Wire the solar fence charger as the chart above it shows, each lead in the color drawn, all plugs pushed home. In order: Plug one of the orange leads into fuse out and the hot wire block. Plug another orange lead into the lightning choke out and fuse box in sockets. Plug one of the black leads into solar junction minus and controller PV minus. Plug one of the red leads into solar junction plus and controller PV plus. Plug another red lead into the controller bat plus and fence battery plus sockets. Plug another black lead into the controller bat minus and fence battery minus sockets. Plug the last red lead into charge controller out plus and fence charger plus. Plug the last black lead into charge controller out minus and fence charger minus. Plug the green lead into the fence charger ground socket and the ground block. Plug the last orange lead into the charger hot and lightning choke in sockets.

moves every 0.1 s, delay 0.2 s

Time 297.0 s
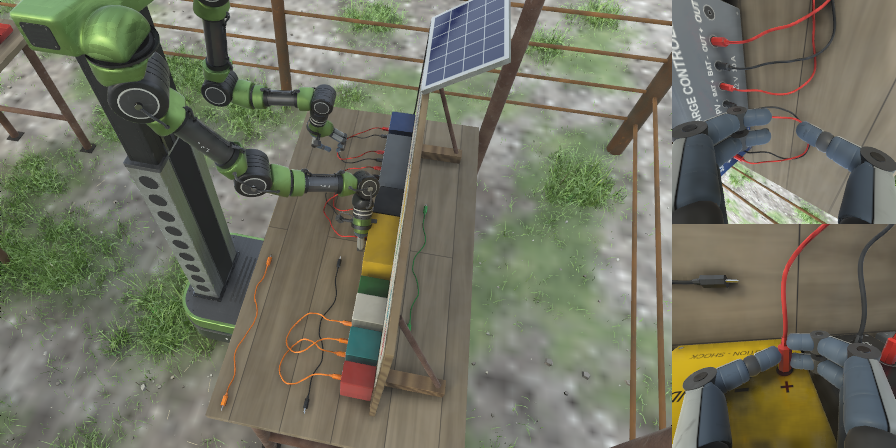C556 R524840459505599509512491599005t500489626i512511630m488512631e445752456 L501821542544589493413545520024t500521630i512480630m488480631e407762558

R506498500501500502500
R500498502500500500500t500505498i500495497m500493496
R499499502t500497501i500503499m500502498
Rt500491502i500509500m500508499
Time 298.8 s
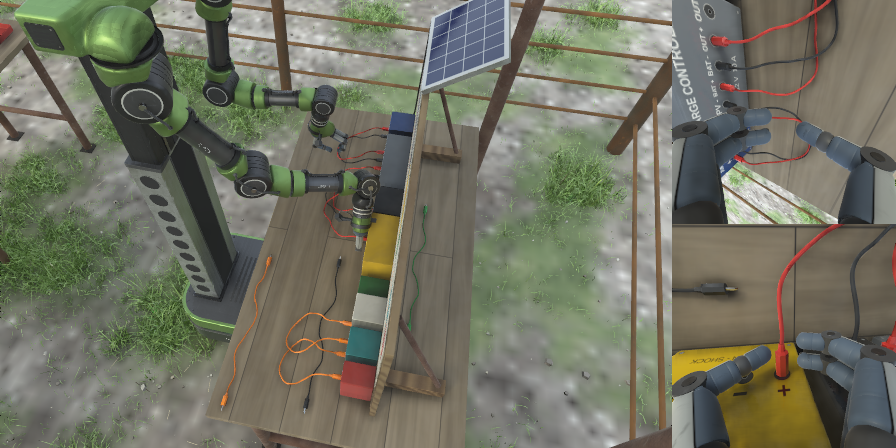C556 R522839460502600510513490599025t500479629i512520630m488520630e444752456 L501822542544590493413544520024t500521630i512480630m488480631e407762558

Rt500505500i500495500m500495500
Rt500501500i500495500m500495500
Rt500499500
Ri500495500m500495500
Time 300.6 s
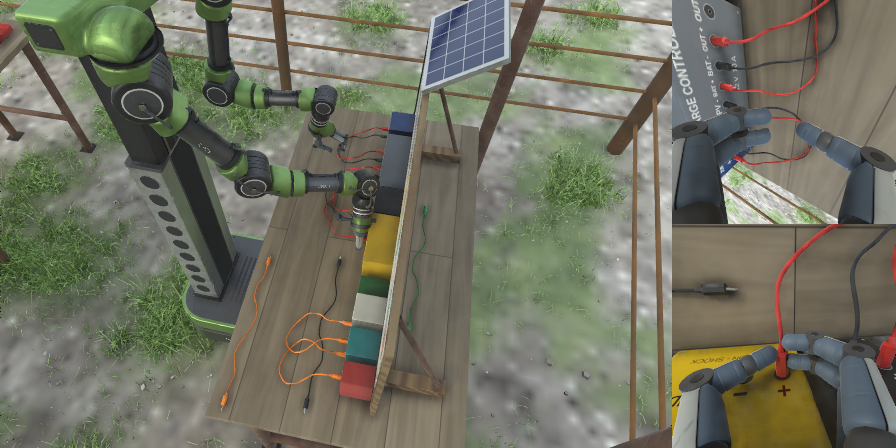C556 R522839460501600510513490599006t500485628i512507630m488509630e444752456 L501822542544590493413544520024t500521630i512480630m488480631e407762558

R504497500t500510494i500493496m500491495
R505496499t500511494
R505497499t500512492i500491494m500489494
R506498499i500491495
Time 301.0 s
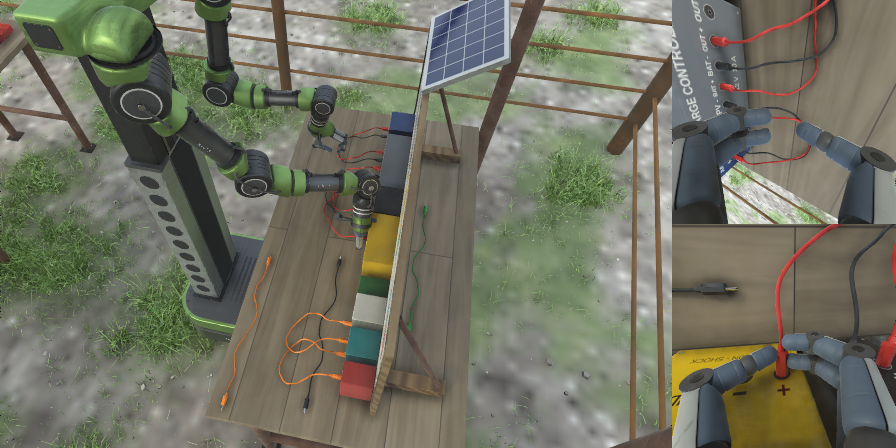C556 R522839460501600510513490599006t500485628i512507630m488509630e444752456 L501822542544590493413544520024t500521630i512480630m488480631e407762558

R506500499
R506500499t500512493
R506501499
hold
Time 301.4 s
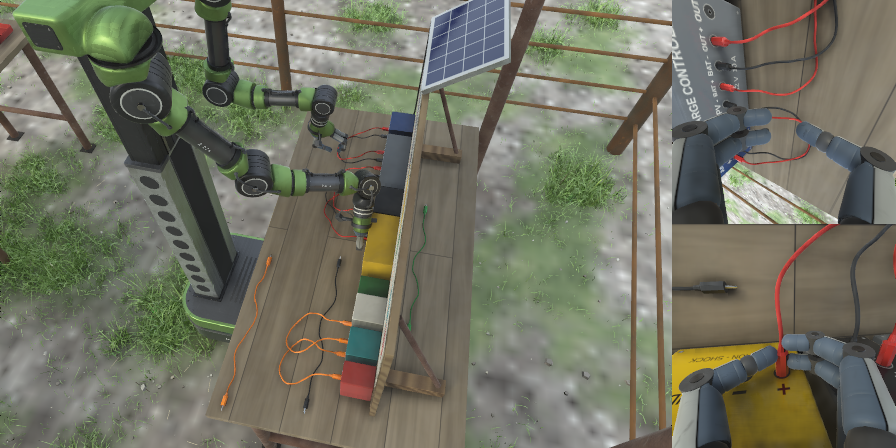C556 R522839460502600509513490599005t500486628i512507630m488509630e445752456 L501822542544590493413544520024t500521630i512480630m488480631e407762558

R507500499
R507499499
R508498499
R508497499
R508496499
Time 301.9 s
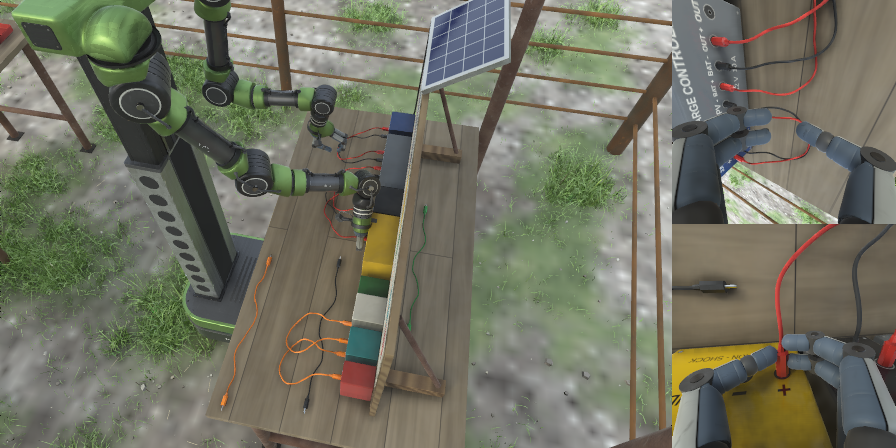C556 R523840460502600509513491599005t500486628i512507630m488509630e445751456 L501822542544590493413544520024t500521630i512480630m488480631e407762558

R509497499
hold
R510498499
R512498498
R513498498
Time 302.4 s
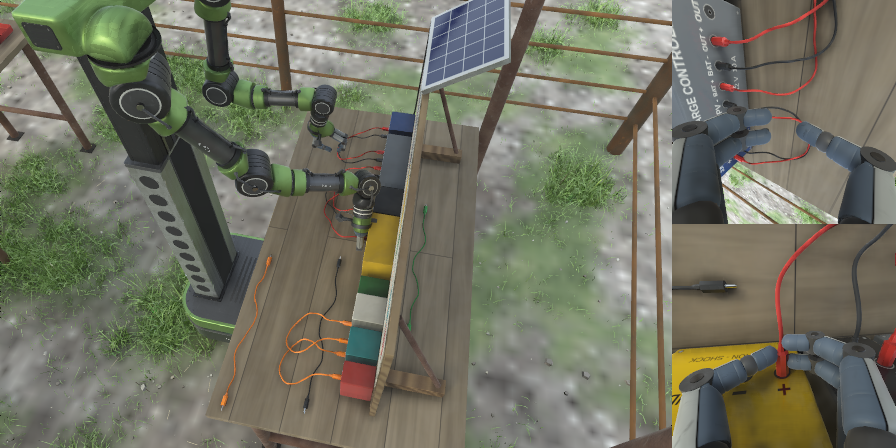C556 R523839460502600509513491599005t500486628i512507630m488509630e445751456 L501822542544590493413544520024t500521630i512480630m488480631e407762558

R514497498
R514497498
hold
hold
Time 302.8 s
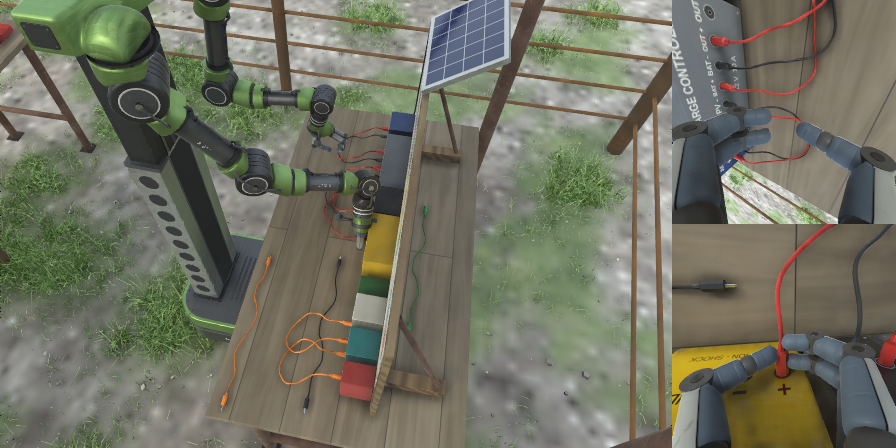C556 R523840460503600509513491599005t500486628i512507630m488509630e446751456 L501821542544589493413545520024t500521630i512480630m488480631e407762558

R506498500501500501500t500510494i500493496m500491495 L502501494499500501500
R500499502500500500500t500504498i500501499m500499498 L502502489
R499499502t500496501i500510501m500508500 L502502485499500502500
R499499502t500494502i500511501m500511500 L501501485
Rt500493502i500512501m500511500 L499501486499500501500
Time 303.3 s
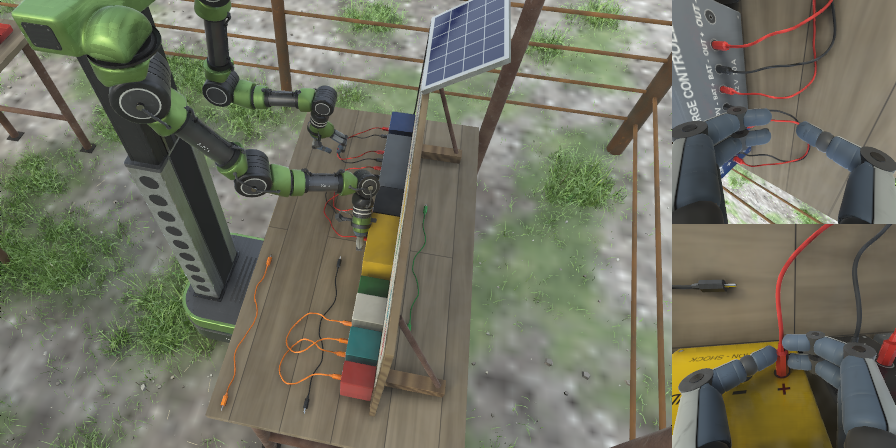C556 R523839460504600509513491599012t500484628i512511630m488513630e444752456 L502822539543590492412543520024t500521630i512480630m488480631e408763558

R497496502t500494501i500507500m500506500 L497501486498501501500
R493485501500500501500t500498500i500503500m500502500 L497501486
R487474500500502501500 L498500486498501501500
R481473497501509499500t500501500 L499500485499500501500
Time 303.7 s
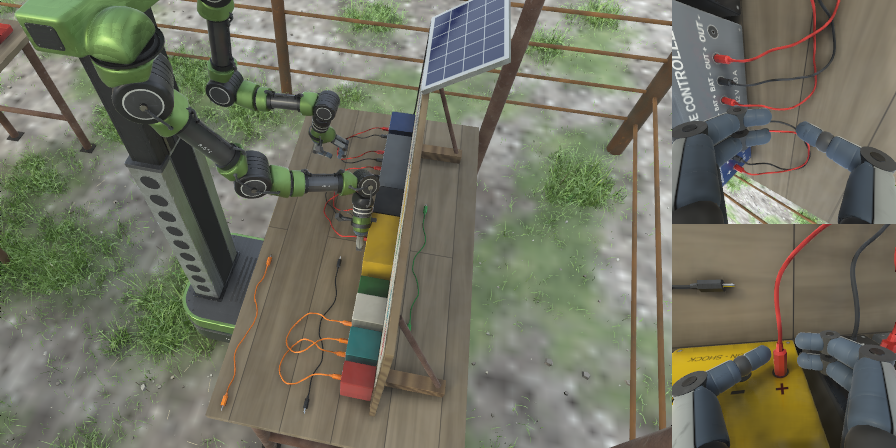C556 R522837461504600509514491599026t500478630i512520630m488521630e442753456 L501823534541590490412543519024t500521630i512480630m488480631e410763558

R477480496503515498500t500501500 L499501485499500501500
R476489495504520497500 L499501485499500501500
R476494495504522497500 L499501485499501501500
R477496495504523497500 L499501485499501502500
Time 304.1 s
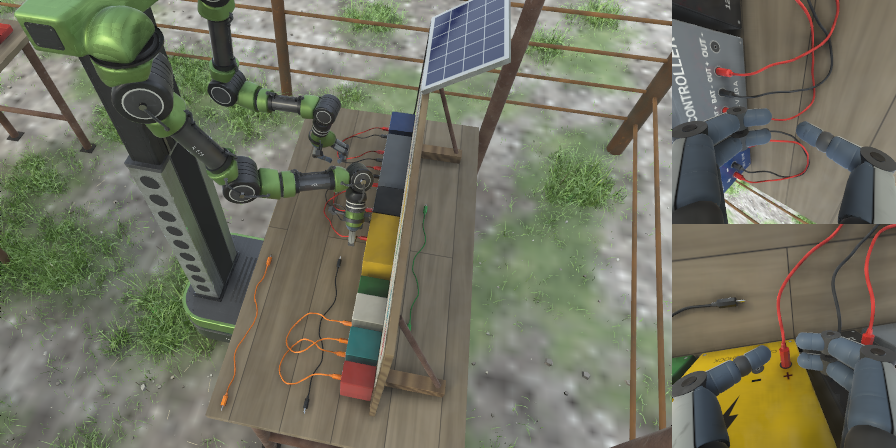C556 R515830459508599511531487594025t500479630i512520630m488520630e433757454 L501823529540591489411542519024t500521630i512480630m488480631e412763558

R477497496504523497500 L499501485
R478497496504522497500 L499501486498500502500
R477497496504522497500 L499500486
R477497495504522497500 L499500486498500501500
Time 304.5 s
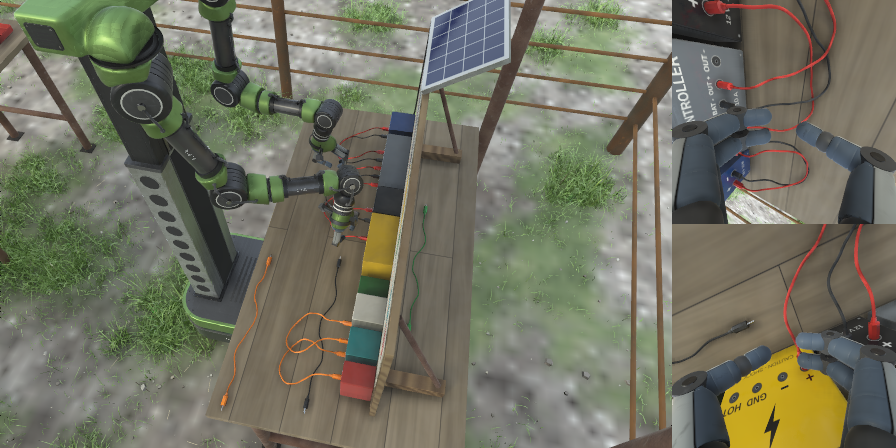C556 R507829458515598513555481582025t500479630i512520630m488520630e424760451 L502824523538592487410540519024t500521630i512480630m488480631e415763558

R477497495504522497500 L498501485
R478496496504522497500 L498501485499501501500
R478496496504522497500 L499501485499501501500
R478497496504523497500 L500501485499501502500
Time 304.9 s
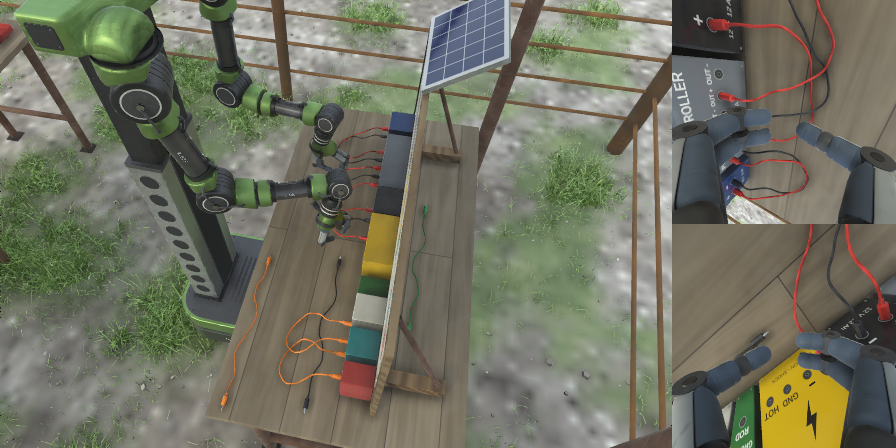C556 R501828456522597512571476566025t500479630i512520630m488520630e416762449 L501824519537592486410540519024t500521630i512480630m488480631e417764558

R478497496504523496500 L499501486
R478497496504522496500 L498501486498500501500
R478496496504522496500 L499500486498500501500
R477497496504522497500 L499500485
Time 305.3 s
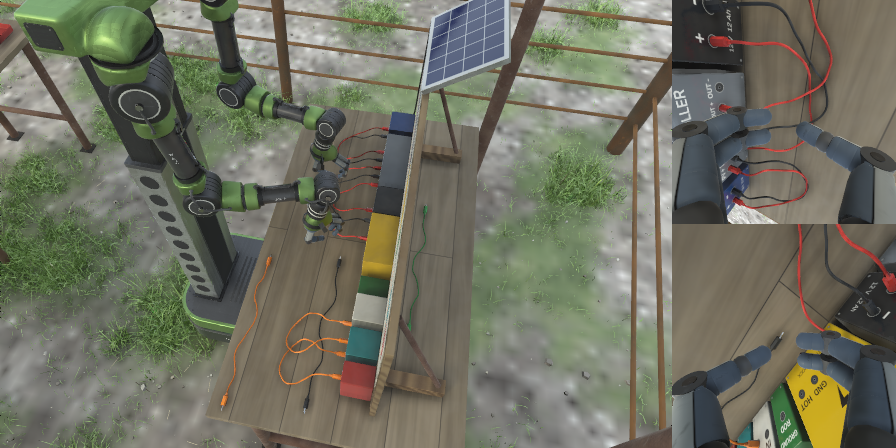C556 R494827455529595510585469542025t500479630i512520630m488520630e406764448 L501825514536592485410538519024t500521630i512480630m488480631e420764557

R477497497504522497500 L499501485499500501500
R478497496504522497500 L499501486499501502500
R479497496504522496500 L499501486
R482497497503519497500 L499500488499501501500
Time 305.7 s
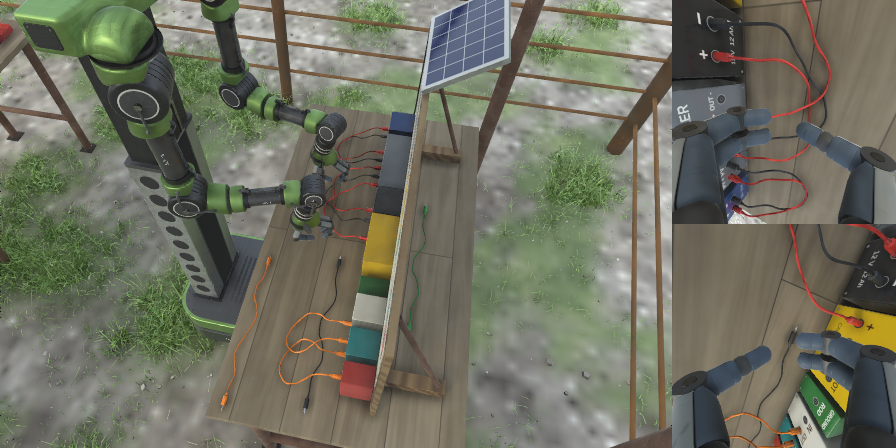C556 R485826453536593505592464513025t500479630i512520630m488520630e397764447 L502825508534593483409537519024t500521630i512480630m488480631e422764555

R485498498502515498500 L499501491499500501500
R491498499501509499500 L499500495
R495499500501505499500
R498499500
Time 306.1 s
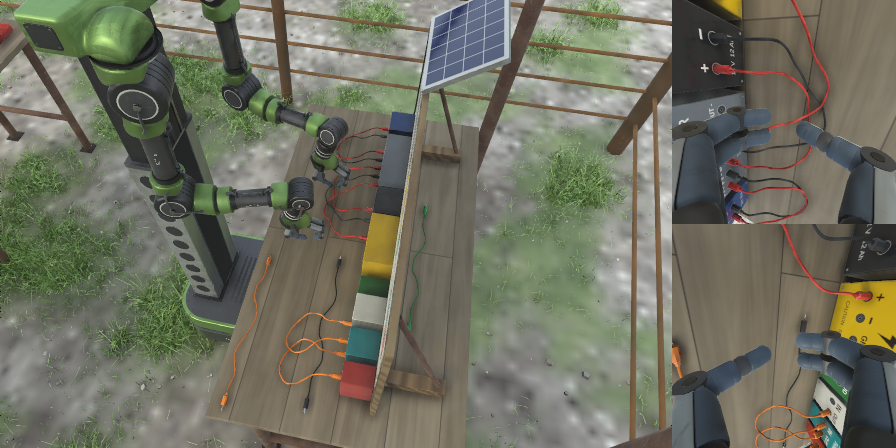C556 R481825452538592501592462497025t500479630i512520630m488520630e390763447 L502825505533593483409536518024t500521630i512480630m488480631e424764554

hold
hold
B500497500
B502488501
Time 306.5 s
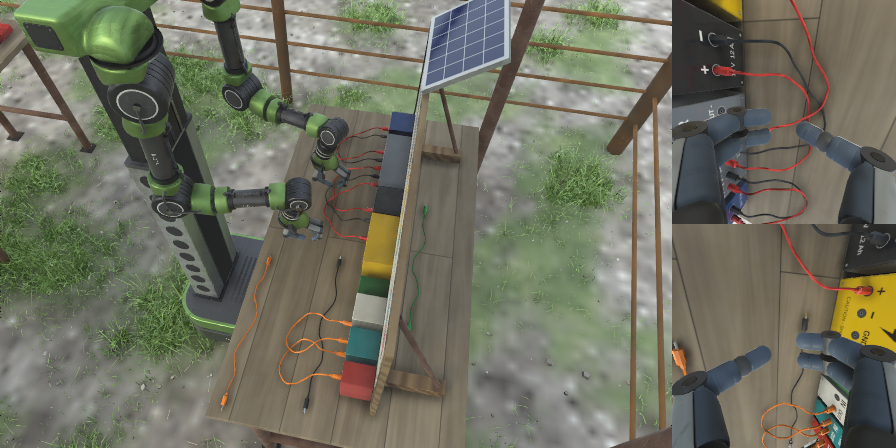C556 R481825452539592501592461495025t500479630i512520630m488520630e389763447 L502825505533593482408536518024t500521630i512480630m488480631e424764554

B504476502
B505464502
B506454503
B508447504
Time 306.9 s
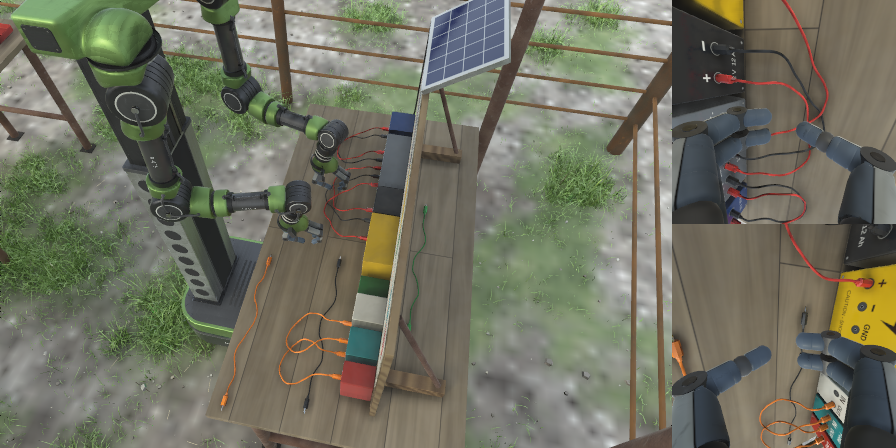C556 R480825441539592501592461496025t500479630i512520630m488520630e389763437 L501825495533593482408536518024t500521630i512480630m488480631e424764545

B509442504
B509440504
B509441504
L499500501 B508445504
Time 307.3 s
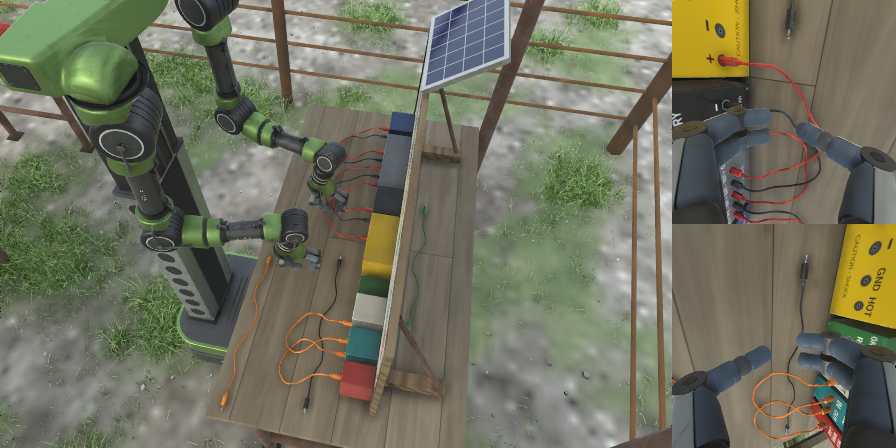C556 R479825416539592502592461497025t500479630i512520630m488520630e388763413 L499825469533593483408536517024t500521630i512480630m488480631e422764521

B507451503
B506459503
B505469502
B503481501
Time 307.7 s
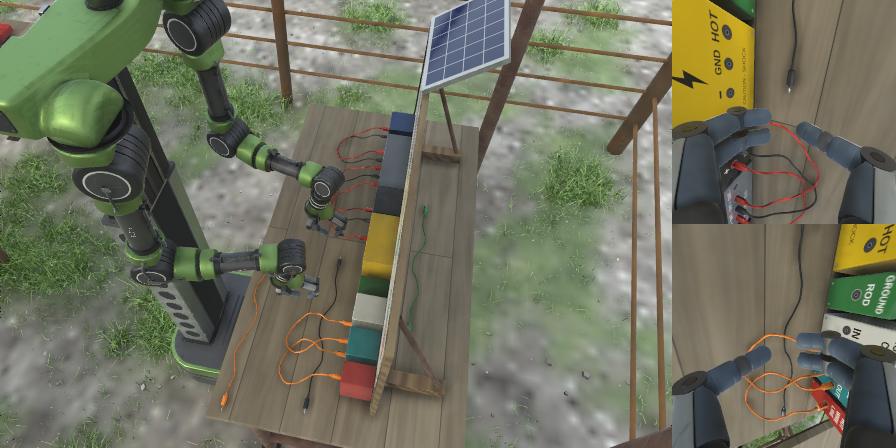C556 R478825396539592502592461498025t500479630i512520630m488520630e387763391 L498825450533593484408536516024t500521630i512480630m488480631e420764500

hold
hold
hold
hold
